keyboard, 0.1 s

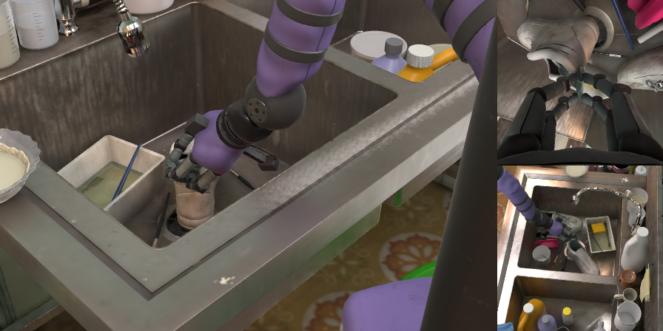R -95 658 844, -52 75 41, -22 35 -91, 3, tips 18 -10 145, 18 9 145, -18 8 145, -18 -9 146. Camera 796, 0 61 79, 100 0 0

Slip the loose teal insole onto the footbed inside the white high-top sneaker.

> x3
